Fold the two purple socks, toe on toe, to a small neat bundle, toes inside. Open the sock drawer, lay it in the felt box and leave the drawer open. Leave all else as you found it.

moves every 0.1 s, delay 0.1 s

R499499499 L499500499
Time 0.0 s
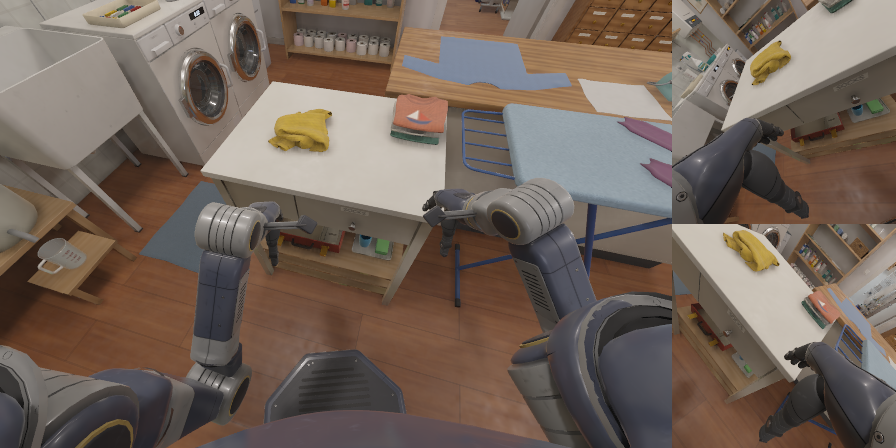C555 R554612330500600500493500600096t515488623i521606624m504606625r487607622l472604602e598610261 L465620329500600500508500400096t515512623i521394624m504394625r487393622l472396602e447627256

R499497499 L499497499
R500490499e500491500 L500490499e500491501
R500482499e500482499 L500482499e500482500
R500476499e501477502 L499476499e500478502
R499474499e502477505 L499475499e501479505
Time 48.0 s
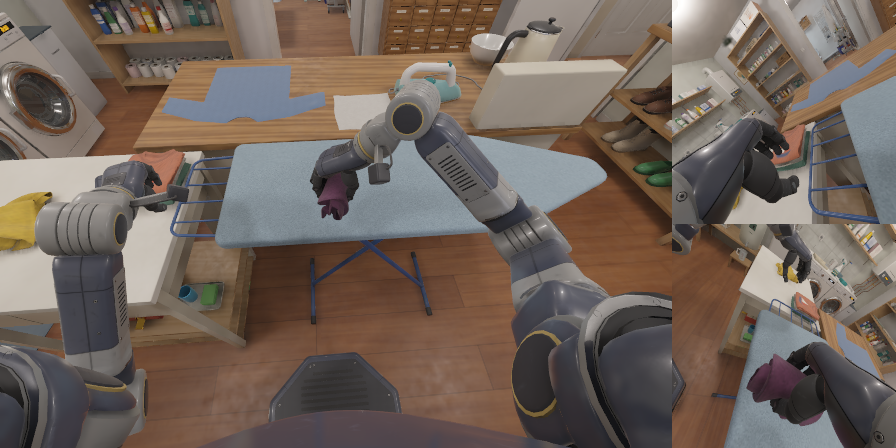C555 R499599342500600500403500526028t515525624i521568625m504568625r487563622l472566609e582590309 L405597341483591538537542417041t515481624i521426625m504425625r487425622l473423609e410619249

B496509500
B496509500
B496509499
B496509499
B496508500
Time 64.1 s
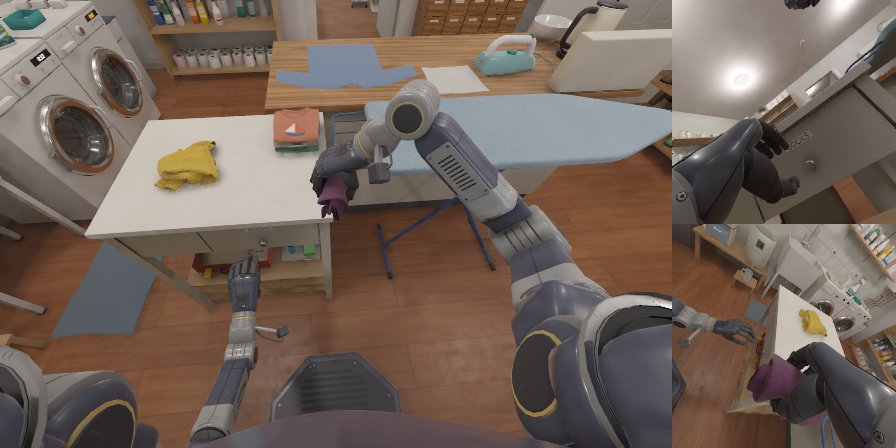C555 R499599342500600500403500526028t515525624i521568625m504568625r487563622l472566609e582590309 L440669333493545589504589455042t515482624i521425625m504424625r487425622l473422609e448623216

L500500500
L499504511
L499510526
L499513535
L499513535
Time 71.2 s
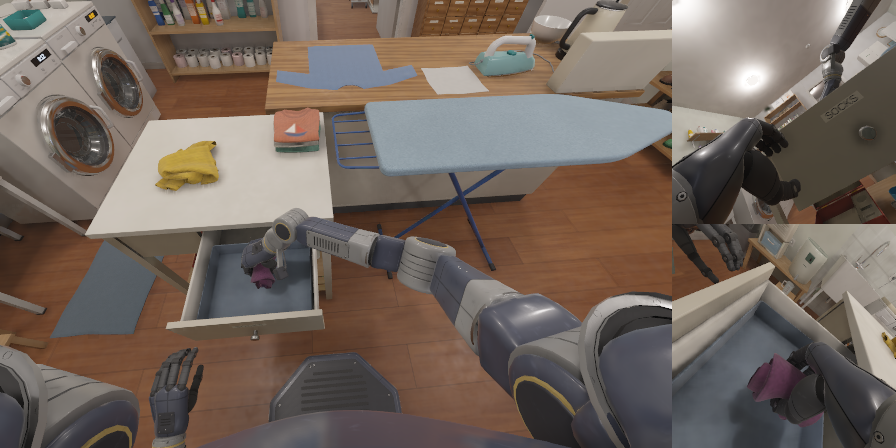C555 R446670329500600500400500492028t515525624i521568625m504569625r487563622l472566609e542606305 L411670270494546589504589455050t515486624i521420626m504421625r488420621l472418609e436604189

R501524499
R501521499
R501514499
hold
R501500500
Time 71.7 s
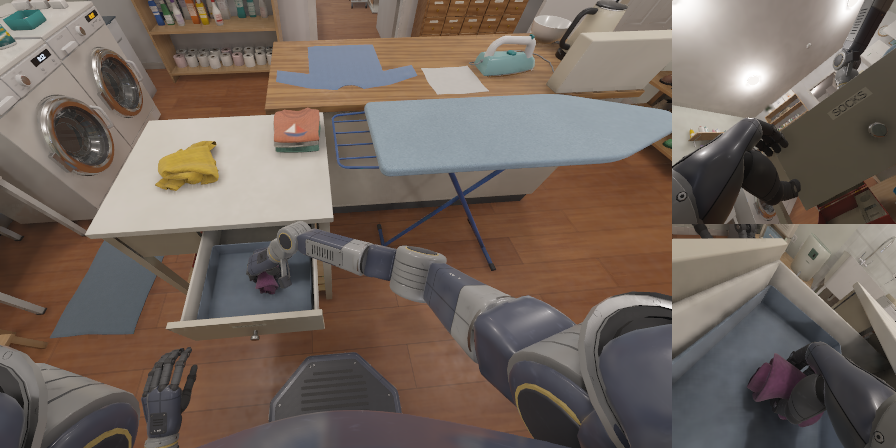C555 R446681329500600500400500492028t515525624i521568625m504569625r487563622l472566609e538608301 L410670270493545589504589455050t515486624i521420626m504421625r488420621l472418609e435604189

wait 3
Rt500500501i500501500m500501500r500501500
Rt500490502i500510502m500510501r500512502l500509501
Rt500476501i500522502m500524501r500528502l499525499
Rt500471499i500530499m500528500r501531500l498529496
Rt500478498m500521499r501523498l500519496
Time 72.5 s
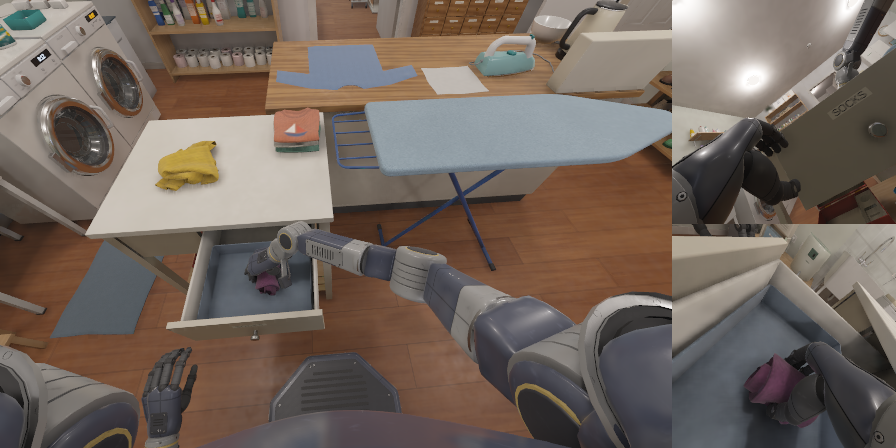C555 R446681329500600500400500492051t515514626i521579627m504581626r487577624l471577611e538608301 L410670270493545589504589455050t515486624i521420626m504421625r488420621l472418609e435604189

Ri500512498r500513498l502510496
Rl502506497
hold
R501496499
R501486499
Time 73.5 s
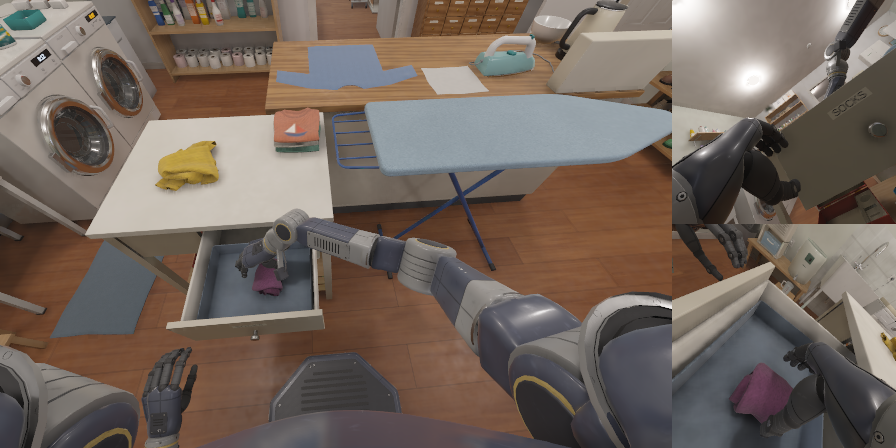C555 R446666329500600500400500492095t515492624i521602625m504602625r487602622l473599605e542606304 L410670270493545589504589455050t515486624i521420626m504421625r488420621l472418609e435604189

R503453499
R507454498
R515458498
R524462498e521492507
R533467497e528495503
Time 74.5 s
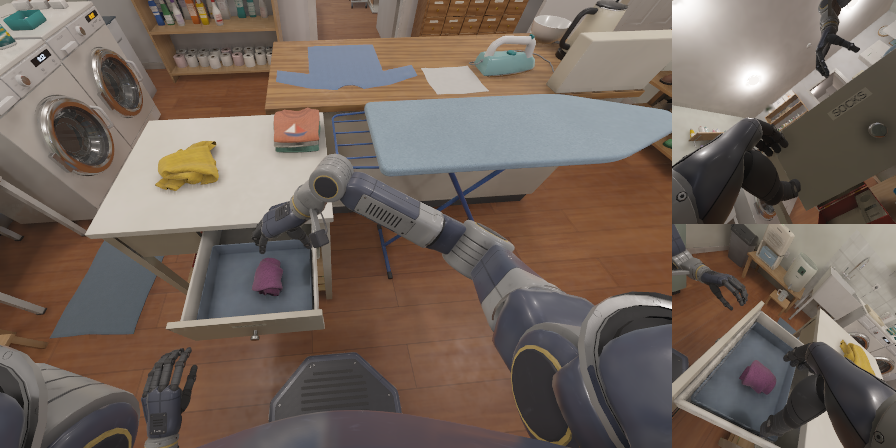C555 R471626327499600501400499493095t515492624i521602625m504602625r487602622l473599605e565600309 L410670270493545589504589455050t515486624i521420626m504421625r488420621l472418609e435604189

R521486497
hold
hold
hold
hold
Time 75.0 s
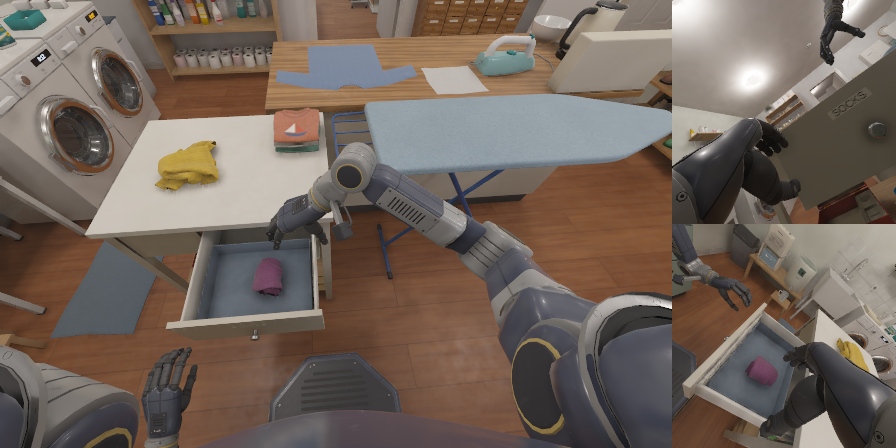C555 R479621326500600500400500492095t515492624i521602625m504602625r487602622l473599605e572599307 L410670270493545589504589455050t515486624i521420626m504421625r488420621l472418609e435604189

hold
R500499499
hold
hold
hold
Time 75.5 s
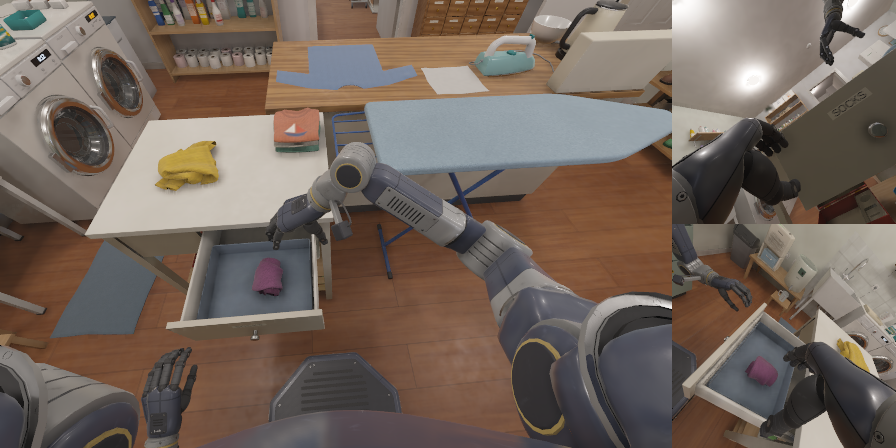C555 R478621326500600500400500492095t515492624i521602625m504602625r487602622l473599605e571599308 L410670270493545589504589455050t515486624i521420626m504421625r488420621l472418609e435604189

hold
hold
hold
hold
hold
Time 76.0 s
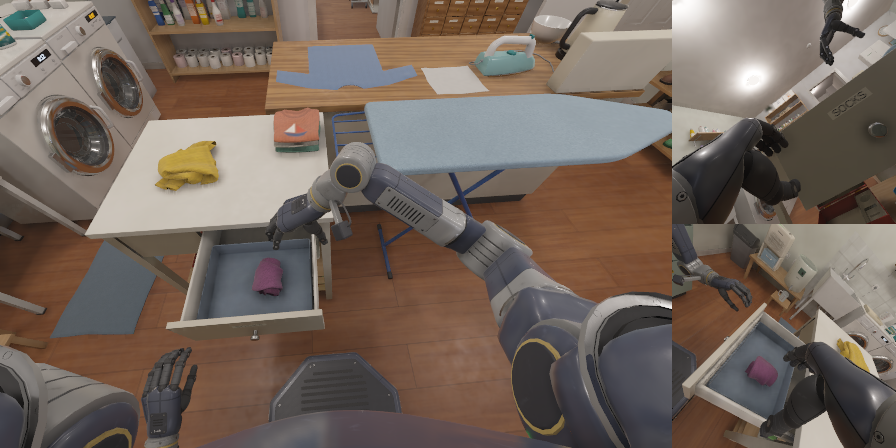C555 R478621326500600500400500492095t515492624i521602625m504602625r487602622l473599605e571599308 L410670270493545589504589455050t515486624i521420626m504421625r488420621l472418609e435604189

done
